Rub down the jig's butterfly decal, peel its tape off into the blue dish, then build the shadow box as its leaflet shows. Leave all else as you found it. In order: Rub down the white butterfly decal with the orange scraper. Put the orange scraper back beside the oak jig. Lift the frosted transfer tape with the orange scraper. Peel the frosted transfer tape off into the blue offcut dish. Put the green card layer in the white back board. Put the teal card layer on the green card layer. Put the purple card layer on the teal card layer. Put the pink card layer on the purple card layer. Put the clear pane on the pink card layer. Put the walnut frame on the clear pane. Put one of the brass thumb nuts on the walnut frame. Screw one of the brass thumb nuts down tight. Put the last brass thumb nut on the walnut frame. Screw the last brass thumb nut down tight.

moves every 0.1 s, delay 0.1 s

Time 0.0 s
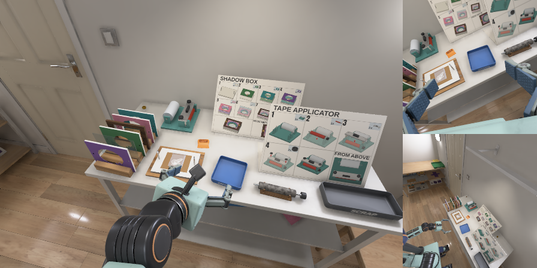C543 R502615326531558576591505459138e475577186 E523542

hold
E491500
E467500
E435500
E402500
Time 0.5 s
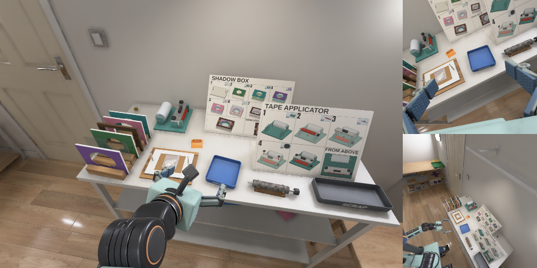C543 R495615326525558578594505466138e478577184 E518542

E378501
E367501
E371501
E390500
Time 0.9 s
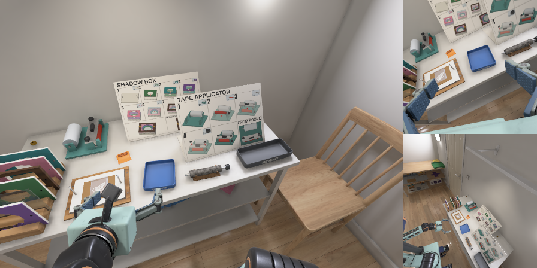C543 R448615310483558580598505517138e504577179 E488542

E420500
hold
hold
hold
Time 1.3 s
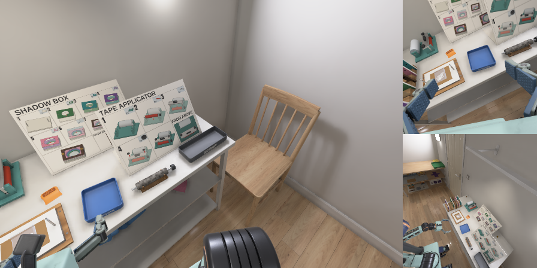C543 R424615289457558570587505549138e521577183 E469542

hold
hold
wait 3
B500502500
B500504501
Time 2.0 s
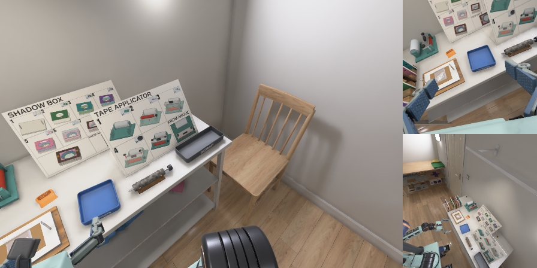C543 R423615288457558569587506550138e521577183 E469542

B501506501
B501508501
B501510502
B501513502
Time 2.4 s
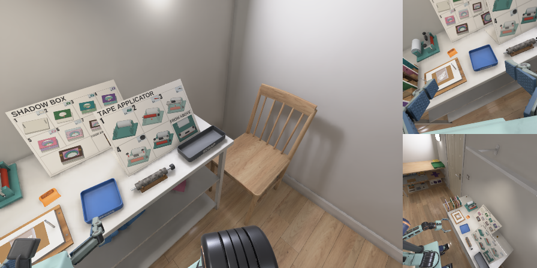C543 R423615288457558569587506550138e522577183 E469542

B501515502
B501517502
B501518503
B501520504
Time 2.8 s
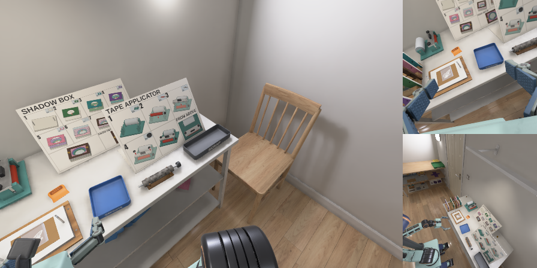C543 R423615288457558569587506550138e522577184 E469542

B502522504
B502525504
B502526504
B502528504
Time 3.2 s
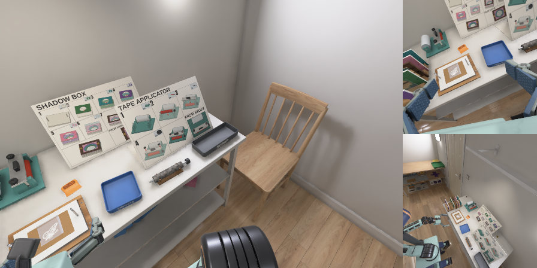C543 R424615288457558569587506550138e522577184 E469542

B502530505
B502531505
B502532505
B502533505
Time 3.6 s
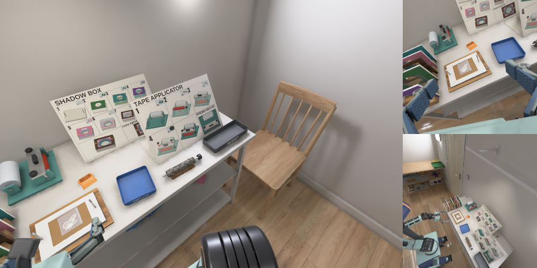C543 R424615288457558569587505550138e523577184 E469542

B503535505
B503536506
B503536506
B502537506
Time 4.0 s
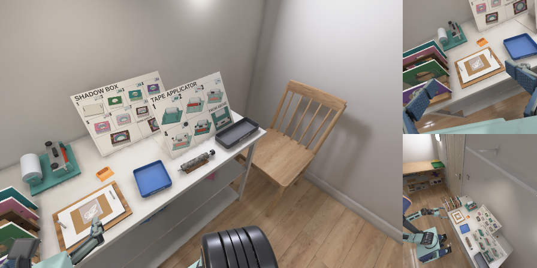C543 R424615288457558569587506550138e523577184 E469542

B502537506
B503538506
B503540506
B503540506
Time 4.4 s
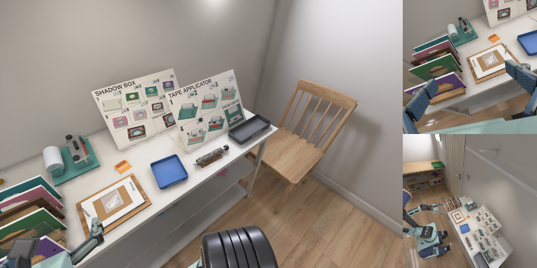C543 R423615288457558569587506550138e523577184 E469542

B503540506
B503539507
B503540507
B503540506
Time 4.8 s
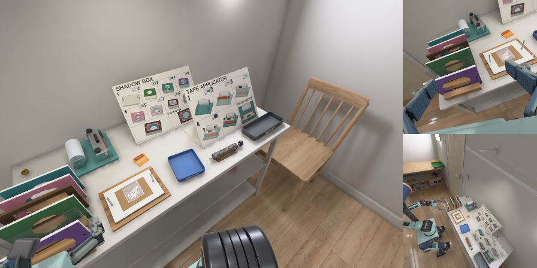C543 R423615288457558569587506550138e523577184 E469542

B502539506
B502539506
B503539506
B503538506
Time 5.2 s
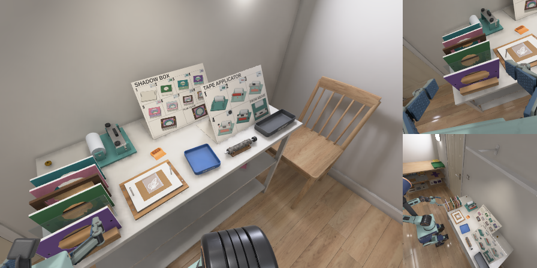C543 R424615288457558569587505550138e523577184 E469542

B503537506
B503537506
B502536506
B502535506
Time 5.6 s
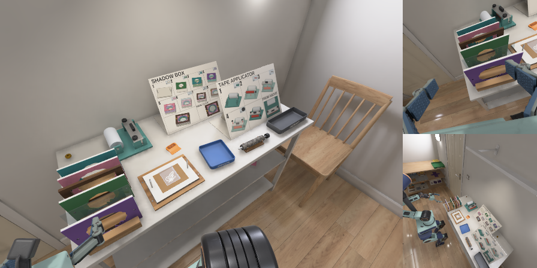C543 R424615288457558569587505550138e523577184 E469542

B502533505
B503533505
B503531505
B502529505
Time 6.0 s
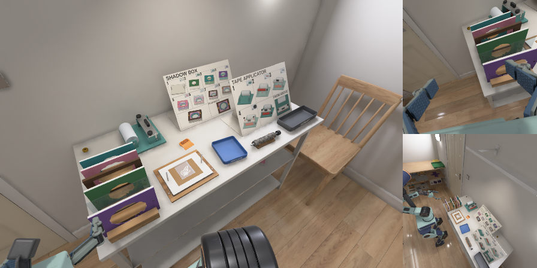C543 R424615288457558569587505550138e523577184 E469542

B502528504
B502527504
B502524504
B501522504
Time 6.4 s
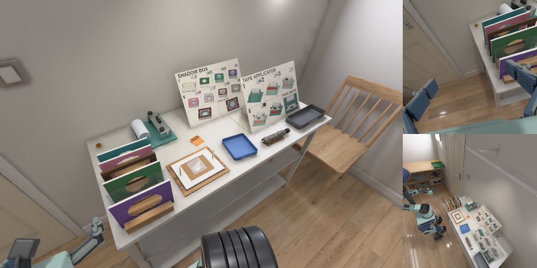C543 R424615288457558569587505550138e522577184 E469542

B501521503
B501519503
B502517503
B501515503
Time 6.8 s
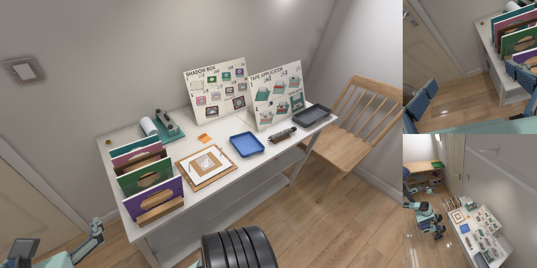C543 R424615288457558569587505550138e522577184 E469542

B501513502
B501511501
B501509501
B500507501
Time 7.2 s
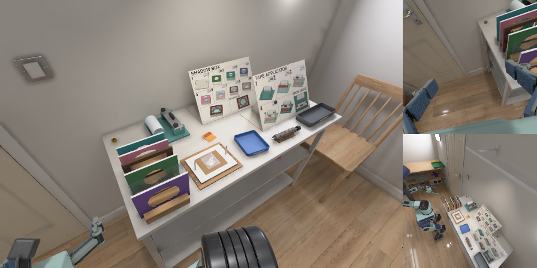C543 R424615288457558569587505550138e522577183 E469542

B500504501
B500502501
hold
hold
R500499500
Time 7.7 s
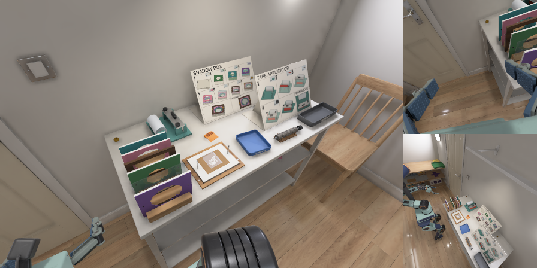C543 R424615288457558569587505550138e521577183 E469542

R500495500e500495500
R500488500e500487500
R500481500e500481500
R500475500e500478500
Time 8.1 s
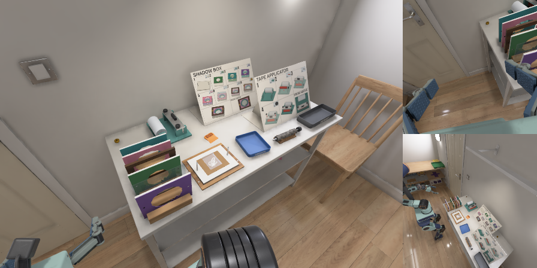C543 R423615288457558569587505550138e521578183 E469542

R500474500e500477500
R500476500e500478500
R500478500e500479500
R500481500e500480500
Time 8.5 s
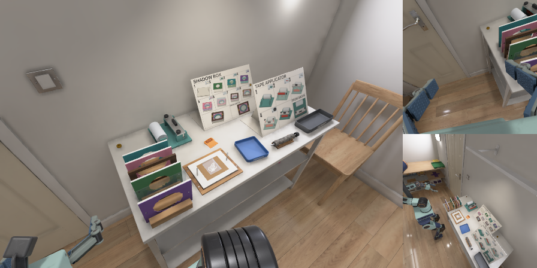C543 R423614288457558569587506550138e521578183 E469542

R500480500e500480500
R500484500e500481500
R500492500e500487500
hold
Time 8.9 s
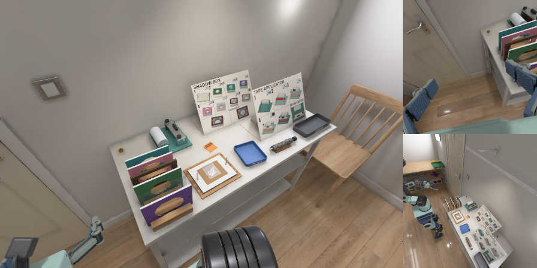C543 R423615288457558569587506550138e521578183 E469542

hold
hold
hold
hold
E509500
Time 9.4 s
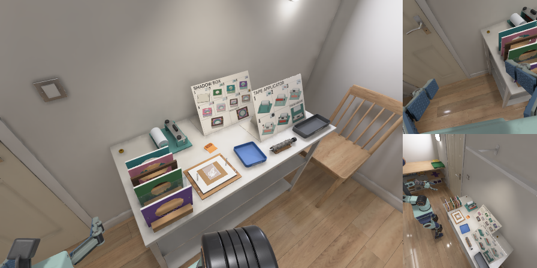C543 R424615288457558569587505550138e521577183 E469542

E528500
E557500
E587500
E615500
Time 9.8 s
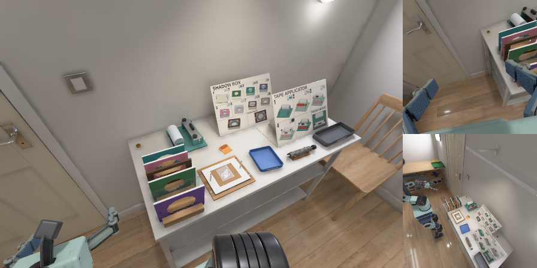C543 R433615298467558575593505536138e514577181 E477542

E638500
E654500
E660500
E659500
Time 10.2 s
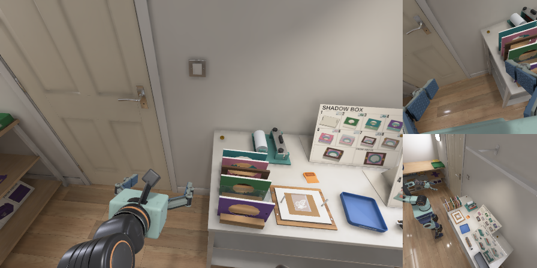C543 R483615324515558580597506478138e484577181 E511542

E648500
E631500
E608500
E579500
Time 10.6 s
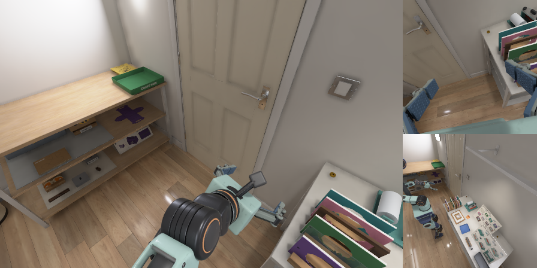C543 R543615316560558555565505424138e458577201 E548542

E545500
hold
hold
hold
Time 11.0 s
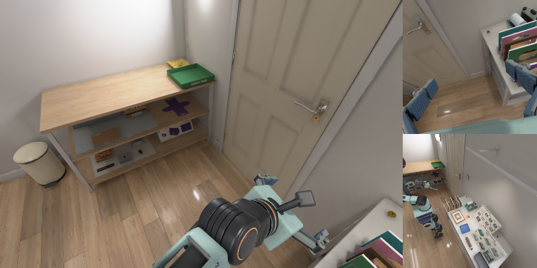C543 R560615306570558542548505412138e453577210 E560542

hold
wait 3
R499501503
R496501509501498500500
R492502517503495499500e501494499
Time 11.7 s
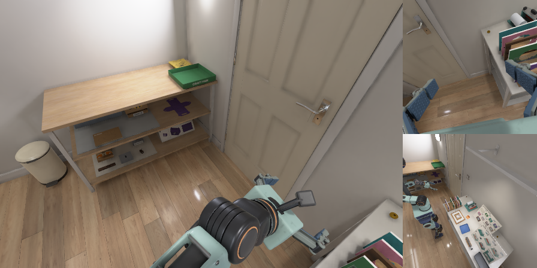C543 R560615306570558542548506412138e453577211 E560542

R486504525505493499500e502490498
R479506533507491499500e503488498
R471507538509490500500e504485498
R463508541511488501500e505482498
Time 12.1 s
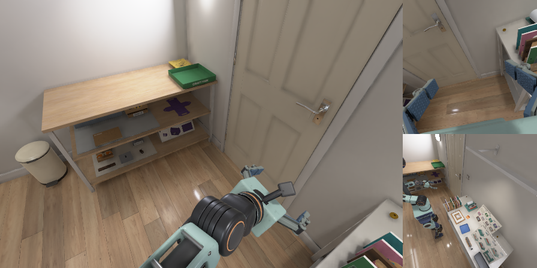C543 R553617318566552554557512419138e454573211 E560542

R454509542512486502500e507478498
R445509540514486504500e508476497
R435508536516486506500
R429506529517486508500
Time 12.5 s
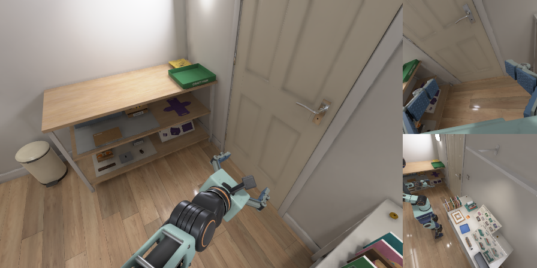C543 R531622336552542575570529435138e456567210 E560542

R425503520518487510500
R424499510518489513500e514470498
R423495499517491514500e516469499
R430491490516493515500e516471499
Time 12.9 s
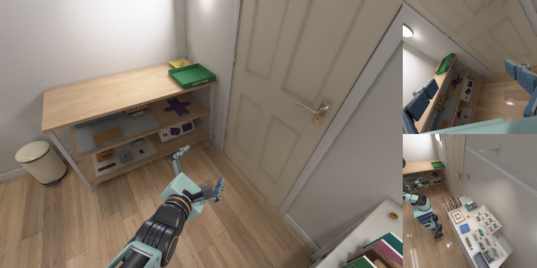C543 R499622343532526591573555459138e460557209 E560542

R438488482515495515500e514477499
R444485476515497515500e513479498
R454483472513499514500e512482498
R463483470511500513500e512484497
